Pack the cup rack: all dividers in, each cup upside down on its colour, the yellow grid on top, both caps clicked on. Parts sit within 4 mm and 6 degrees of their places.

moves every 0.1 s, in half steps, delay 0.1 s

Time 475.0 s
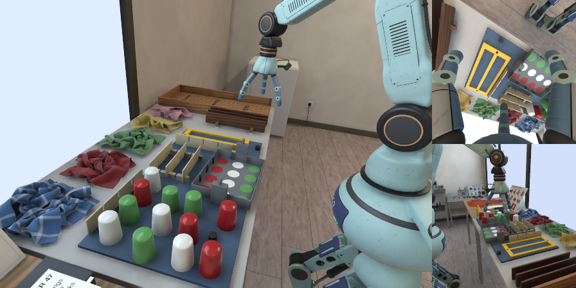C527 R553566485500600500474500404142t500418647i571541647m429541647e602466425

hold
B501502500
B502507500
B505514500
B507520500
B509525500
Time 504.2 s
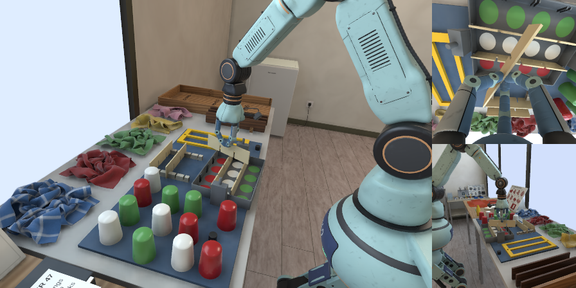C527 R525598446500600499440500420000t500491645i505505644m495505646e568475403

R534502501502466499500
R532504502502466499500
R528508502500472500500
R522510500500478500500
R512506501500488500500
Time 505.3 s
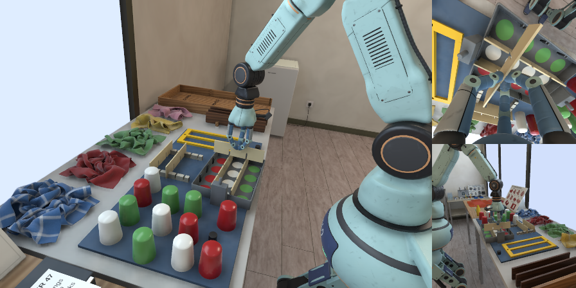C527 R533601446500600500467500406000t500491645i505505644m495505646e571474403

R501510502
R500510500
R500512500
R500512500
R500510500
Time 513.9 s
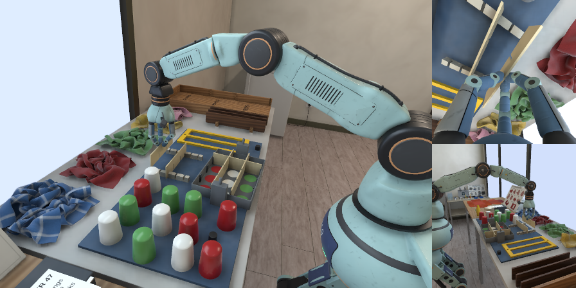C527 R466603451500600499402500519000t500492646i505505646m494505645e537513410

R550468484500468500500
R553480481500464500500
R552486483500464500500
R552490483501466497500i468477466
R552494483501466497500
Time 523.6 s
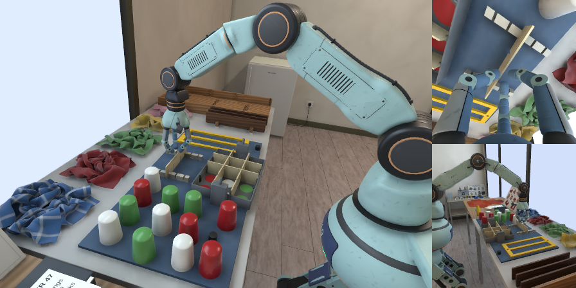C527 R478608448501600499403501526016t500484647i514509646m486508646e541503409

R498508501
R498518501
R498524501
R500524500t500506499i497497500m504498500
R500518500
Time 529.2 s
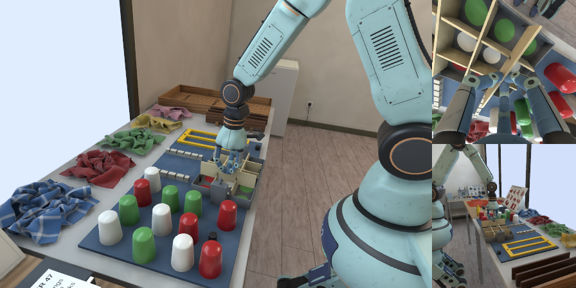C527 R523607417500600499467499405000t500491645i504504645m494504644e565473392

R498502496
R499500498
R502500504
R504502507
R501504502
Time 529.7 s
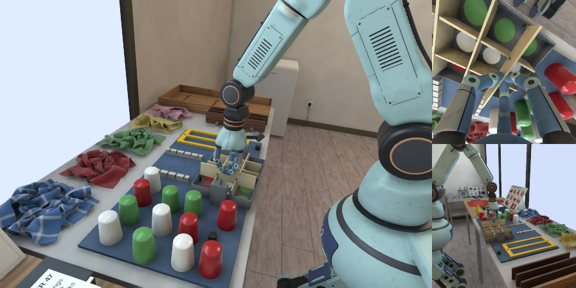C527 R523607417500600499468499405000t500491645i504504645m494504644e565473392

R499504498
R499502498
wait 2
R500502500
R500506500
R500510500
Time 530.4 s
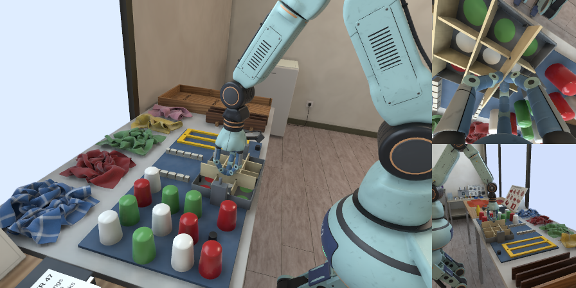C527 R523608417500600499467499405000t500491645i504504645m494504644e564473393

R500512500
R500510500
R500510500498500501500
R500512500
R501512502
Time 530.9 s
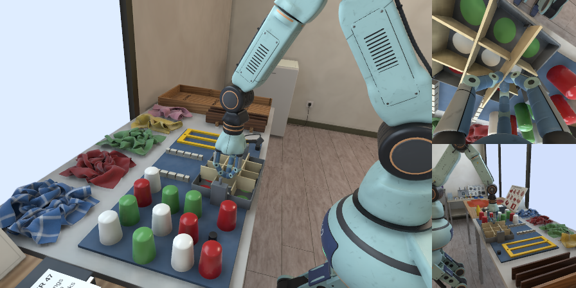C527 R523611416500600498467498405000t500491645i504504645m494504644e562475394

R500510500
R500510500
R500510500
R500508500
R500506500t500519488i477485480m523486481
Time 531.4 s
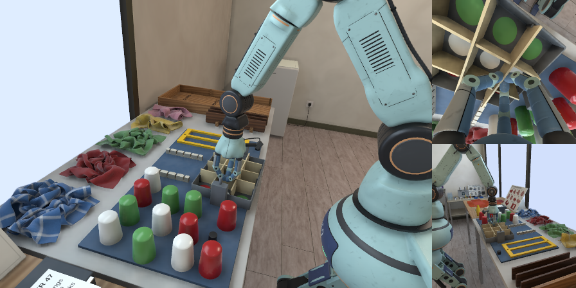C527 R523614417500600498468498405000t500491645i504504645m494504644e560477395

R500502500t500505498i494496497m506496497
R500500500t500498500i501501500m499501500
R500500500t500498500i502501500m498501500
Rt500499499
hold
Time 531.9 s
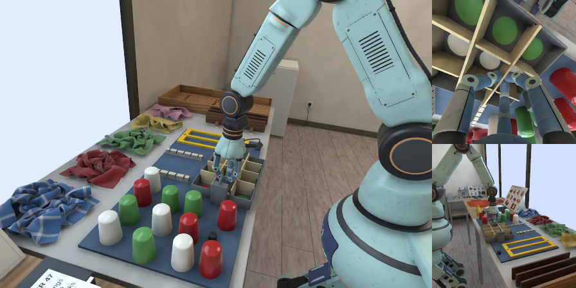C527 R523614417500600498467498405005t500488645i507506646m492506645e560477395

hold
hold
R500486500t500491500i510505500m492504500
R498470501t500475501i521511500m480510501
R488458499500502500500t500479501i521510500m481510501
R474456497500504500500t500489501i514507501m486507501
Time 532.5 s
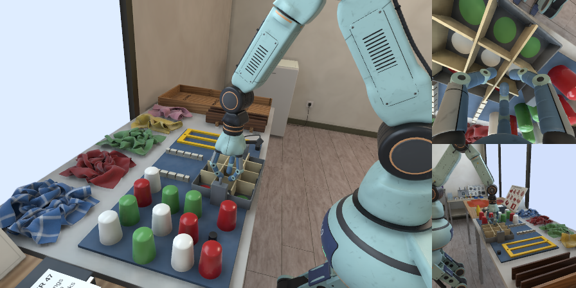C527 R522609417499600498467498406041t500468646i523514646m477513646e563474393

R447460497500508500500
R424468495500512500500
R408480494501516497500
R401488493502518499500i501500500m499501500
R399494494501518502500
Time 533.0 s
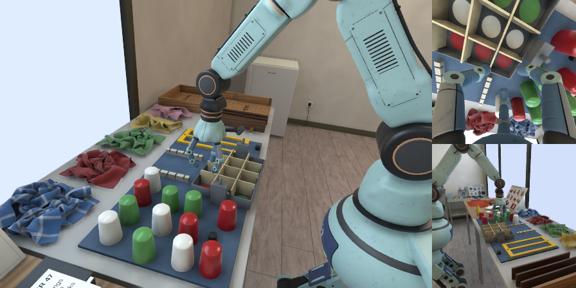C527 R501601415500600499455499410052t500466647i529517647m471517646e557478391

R399498494500518500500
R399502494500518500500
R399504494501516502500
R403504494501516502500
R412506494501514502500
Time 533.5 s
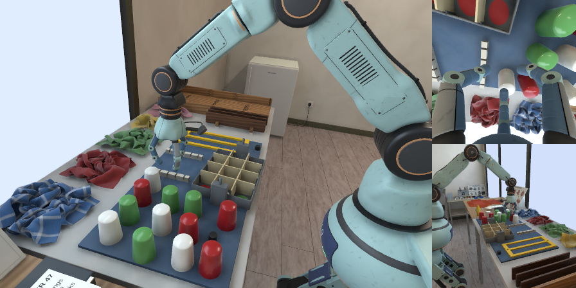C527 R474601414501600500441500419053t500466647i529517647m470517646e542492392

R436510496501510502500
R463512498501506502500
R484506499501504502500
hold
R500500500
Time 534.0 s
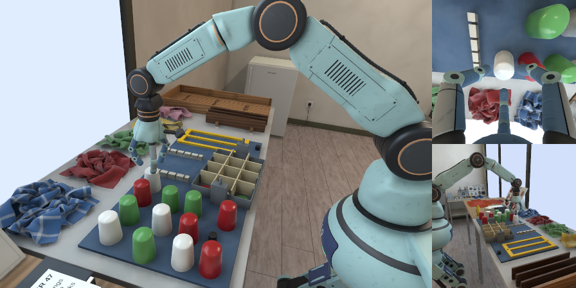C527 R464603413501600500437501423053t500466647i529517647m470517646e537499391

hold
R501502502
R501510502
R500520500
R498528501
R498528501t500505500i495497500m504498500
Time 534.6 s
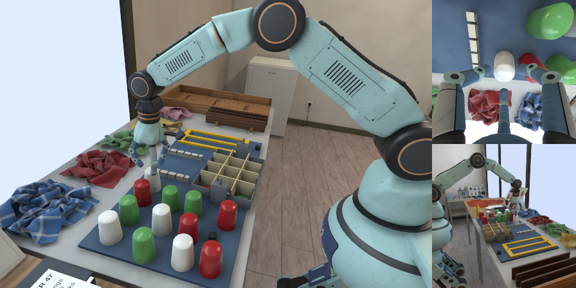C527 R464606413500600500437500423053t500466647i529517647m470517646e536501392

R500522500
R500512500500502500500t500505500i495497500m504498500
Rt500505500i496498500m504498500
Rm504498500
Rt500501500i497498499m501499500
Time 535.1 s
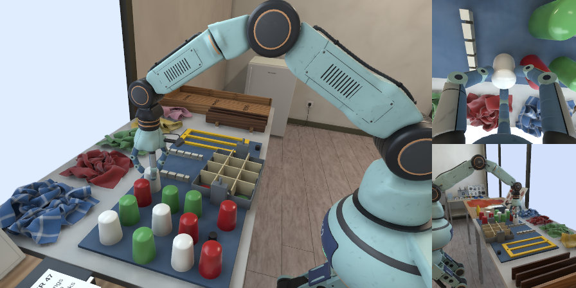C527 R464610414500600500436500423041t500472647i524514647m475515647e535503392

Rt500504498i493495497m506496498
R500496500t500508497i488493495m510494496
R502486499t500509497i488493495m511494496
R504470503t500509497
R510454506500502500500m510494496
R531442518500508500500t500507497i490494496m509495496
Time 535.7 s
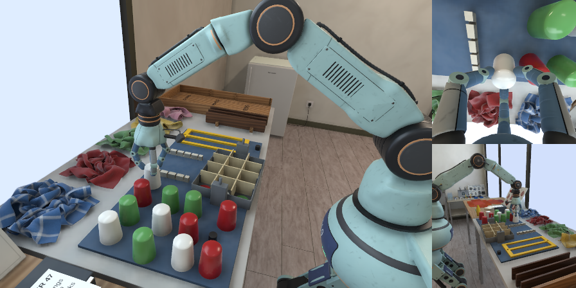C527 R465604414500600500436500423038t500473646i523513646m476514646e537499392

R553436530500512500500t500508497i489493495m510494496
R574448541498516501500
R587466550499522498500
R594482554499524498500
R593492552500522500500
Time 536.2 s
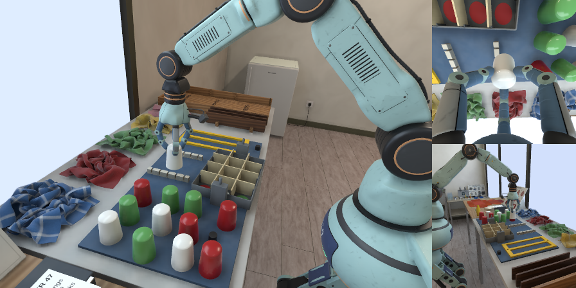C527 R485593426500600500423499436038t500473646i523513646m476514646e552484395

R594496554499522498500
R594498554501522497500
R596500553501522497500
R596500553499524498500
R594500554500524500500
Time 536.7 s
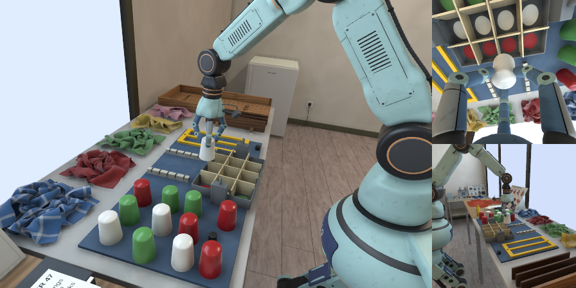C527 R512592440500600499411499454038t500473646i523513646m476514646e565475399

R592502555502522499500
R591504553501522497500
R584506548501520497500
R562510536502514499500
R537512522500510500500
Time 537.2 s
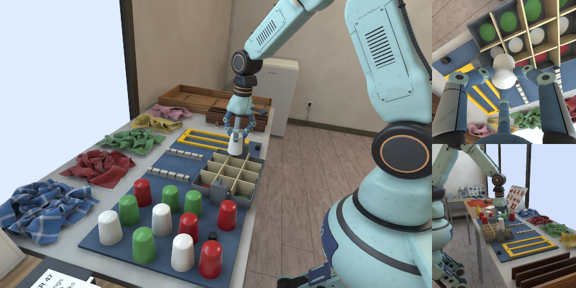C527 R534594453500600500404499471038t500473646i523513646m476514646e573472403

R515506508
R504502503
R500500500501500497500
hold
hold
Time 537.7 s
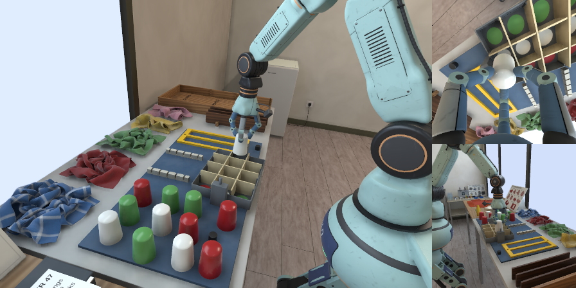C527 R536595455501600500404500474038t500473646i523513646m476514646e574473404

R499508498
R501520497
R500536500
R500548500
R500550500
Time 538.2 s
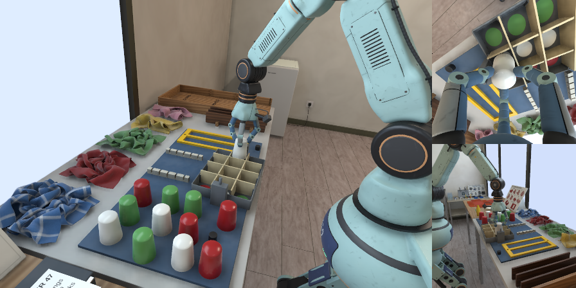C527 R536602454501600499404501474038t500473646i523513646m476514646e571476408

R500542500
R500528500
R500518500t500506498i492495497m508496497
Rt500502499i497498499m503498499
Rt500499500i501501500m499500500
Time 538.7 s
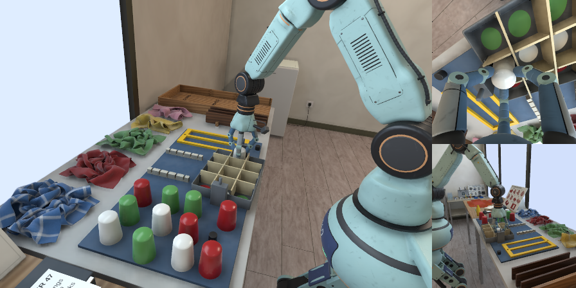C527 R536609454501600500404501474039t500472646i524513646m476514646e568479411

Rt500497500i502502500m497502500
Rt500495500i504502500m496503500
Rt500495500i505503500m495503500
Rm497501500
R500496500
R500488500
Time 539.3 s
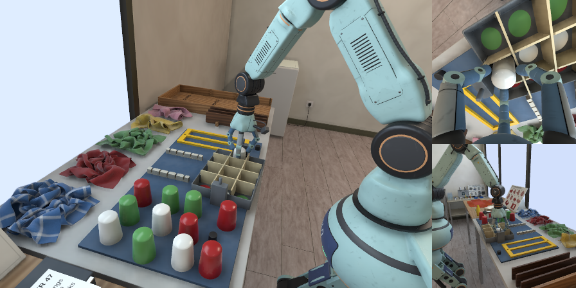C527 R536609454501600500404501474052t500466646i529517647m471517646e568479411

R499476498
R492466488
R481462471
R462466445
R447476424
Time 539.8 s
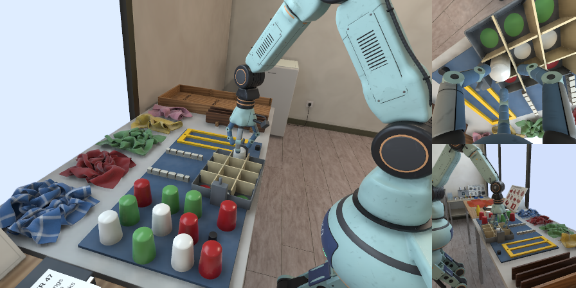C527 R533601450501600500404500474052t500466646i530517647m470517646e570474404

R442486415
R439492414
R439496412
R439498412
R440500411
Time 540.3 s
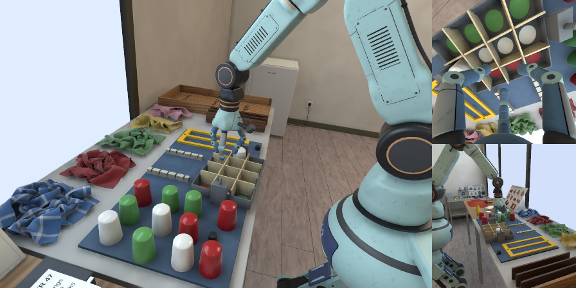C527 R517598426501600500404501474052t500466646i530517647m470517646e565473393

R440500411
R439500412
R439500414
R439500412
R439502412
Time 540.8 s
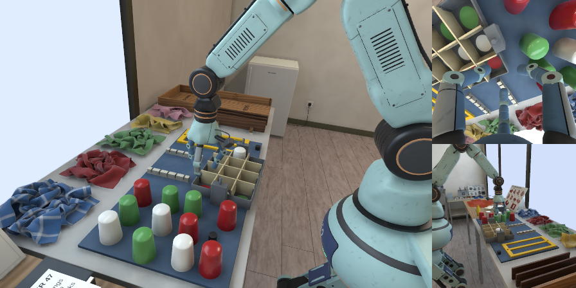C527 R500598402501600500404501474052t500466646i530517647m470517646e558475384

R439504412499500503500
R442504415
R443510417
R447516424
R462520445
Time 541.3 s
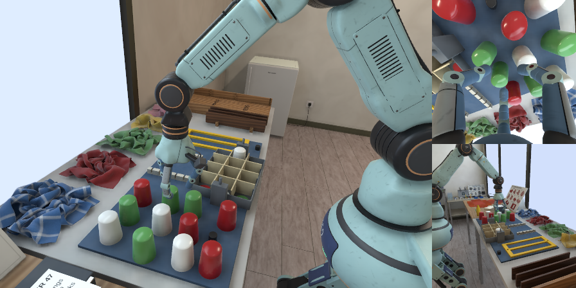C527 R484600378501600501403501474052t500466646i530517647m470517646e548482375

R479520470
R492512488
hold
hold
hold
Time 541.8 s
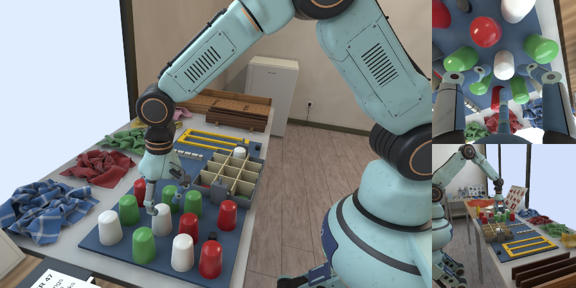C527 R480603372500600500404500474052t500466646i530517647m470517646e546485373

hold
R500510500
R500522500500502500500
R500528500
R500528500t500505500i496498500m504498500
R500522500
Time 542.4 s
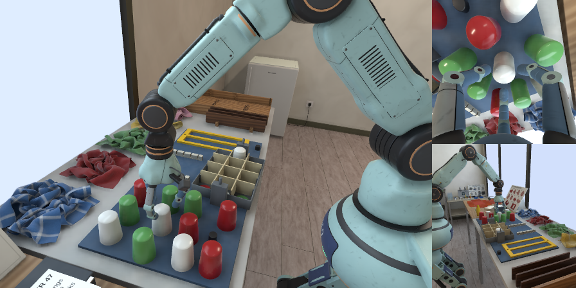C527 R480608372500600500403500475052t500466646i530517647m471517646e543487373

R501512502t500504500i496498500
Rt500504500i496497500m504498500
R500500500t500504500i496498500
Rt500501500i498499499m501499500
Rt500504498i494496497m505497498
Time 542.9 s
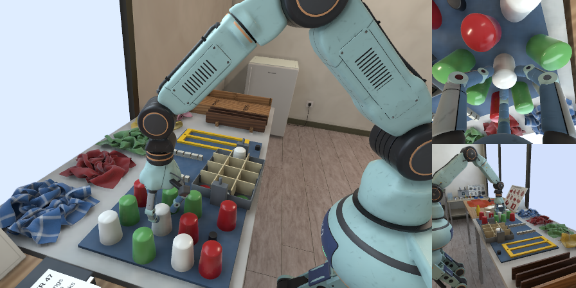C527 R480610372500600500403500475041t500472647i525515647m475514647e542488373

R500494500t500507497i489494496m510494496
R500486500t500508497i489493496m511494496
R501470502
R504452503500498500500
R512426510500492500500
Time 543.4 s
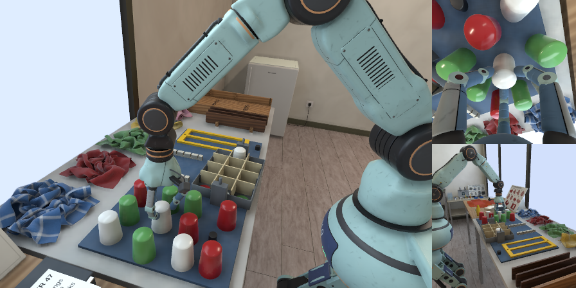C527 R480605373500600500403500474039t500473646i524513646m476514646e546485373

R523410520499486498500i489495496
R539414534499478498500
R550430547500470500500
R557450552500466500500
R558468554501464497500
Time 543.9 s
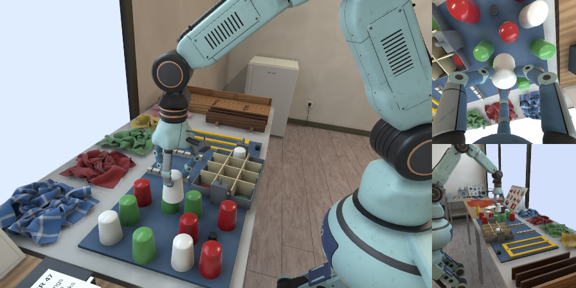C527 R489585381500600500411499455039t500473646i524514646m476514646e562472377

R559482556501464497500
R559490556502464499500
R559496556500464500500
R561498555500464500500
R558500554502464499500
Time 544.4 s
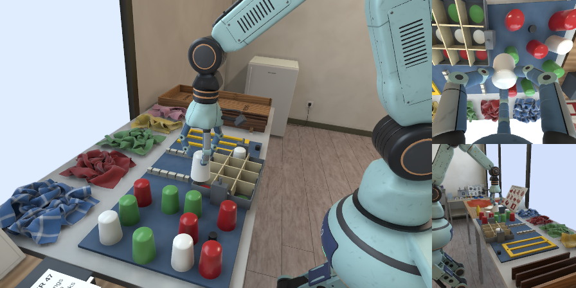C527 R506581396500600499431499428039t500473646i524514646m476514646e574466380

R557500552502464499500
R552502546502468499500
R543510537502474499500
R526538525501484497500
R513562513499490498500
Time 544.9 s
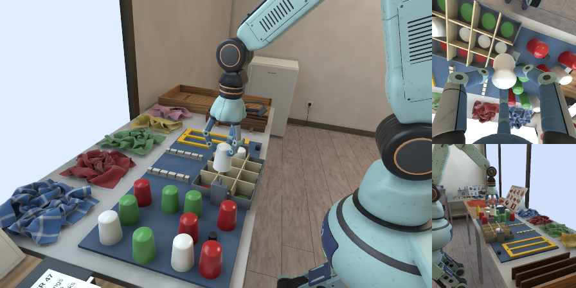C527 R520583409500600500455500411039t500473646i524514646m476514646e578464382

R505560506500496500500
R501542502
R502522499
hold
hold
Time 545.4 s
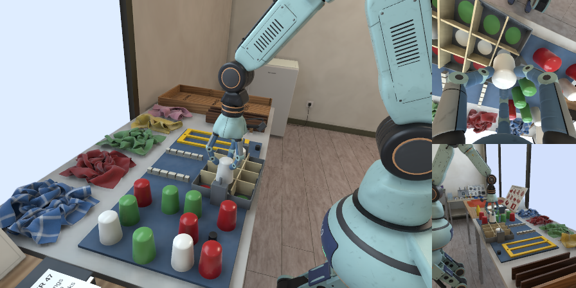C527 R521595410500600500457500410039t500473646i524514646m476514646e572467385

hold
R500508500
R500520500
R500536500
R498548501
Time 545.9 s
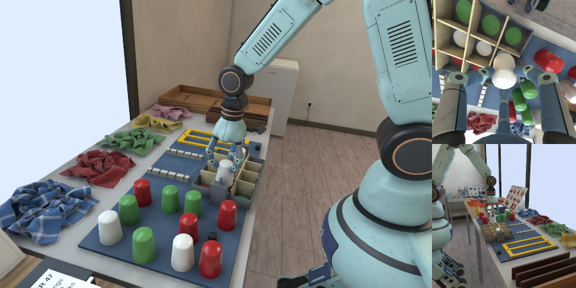C527 R521599410500600500457500410039t500473646i524514646m476514646e569469387

R498550501
R500542500
R502528499
R502518499t500506498i492496497m507495497
Rt500502499i497499499m502498499
